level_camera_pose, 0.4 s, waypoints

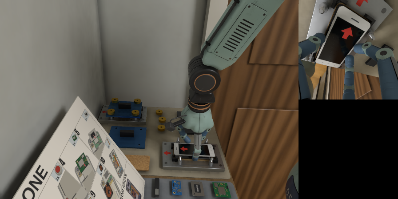R 146 476 558, 4 99 15, 4 -15 99, 43, tips 0 -53 147, 14 12 146, -14 11 147. Base. Camera 519, 1 50 86, 100 -2 0
R537619389504599515504485599043t500500500i500500500m500500500 B500500500

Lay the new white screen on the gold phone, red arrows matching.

R537620390505599511504489599028t500505500i500499500m501496499
